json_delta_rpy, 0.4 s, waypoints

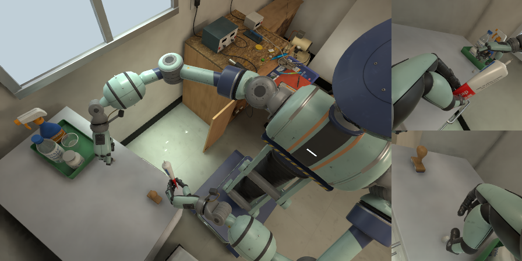R 516 -548 934, 1 4 -100, 67 74 4, 16, tips 17 25 106, 17 68 108, 6 43 74, -10 40 66. L 415 -277 959, -36 -82 -45, -92 38 5, 7, tips 15 -35 125, 20 -57 126, 5 -56 125, -13 -51 122. Camera 557 -120 1785, -39 -27 -88, -68 72 8

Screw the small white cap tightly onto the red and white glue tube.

{"right": {"position": {"x": 7.5, "y": -11.3, "z": -25.9}, "rotation": {"roll": -2.1, "pitch": 0.1, "yaw": -2.9}, "thumb": {"thumb_x": -0.2, "thumb_y": 0.3, "thumb_z": -0.5}, "index": {"index_x": 0.0, "index_y": 0.5, "index_z": 0.1}, "middle": {"middle_x": 0.0, "middle_y": 0.4, "middle_z": 0.4}, "ring": {"ring_x": 0.0, "ring_y": 0.1, "ring_z": 0.6}}, "left": {"position": {"x": -3.8, "y": 4.4, "z": -6.2}, "rotation": {"roll": 1.6, "pitch": 8.3, "yaw": 1.0}, "grip": 0.00, "thumb": {"thumb_x": 2.1, "thumb_y": -18.5, "thumb_z": -6.2}, "index": {"index_x": 0.4, "index_y": 12.7, "index_z": -4.8}, "middle": {"middle_x": 0.0, "middle_y": 1.0, "middle_z": -0.3}, "ring": {"ring_x": 1.2, "ring_y": 2.5, "ring_z": -1.1}}}
